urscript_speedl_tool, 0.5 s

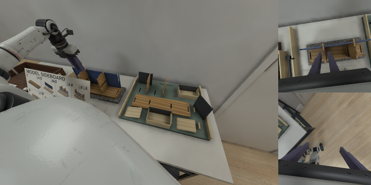R 455 242 -151, 0 100 0, 37 0 -93, 128. L -395 363 594, 7 97 25, 97 0 -26, 24. Base. Head 43 45. Camera 1363, 0 71 71, 100 0 0

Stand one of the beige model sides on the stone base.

speedl(in_tool([0.000, 0.000, 0.000, 0.00, 0.00, 0.00]), a=5) # right
rq_move(0) # right
speedl(in_tool([0.076, 0.174, 0.020, 0.00, -0.10, 0.00]), a=5) # left
rq_move(206) # left
set_base([0.000, 0.000, 0.000])
set_head([0.00, 0.00])
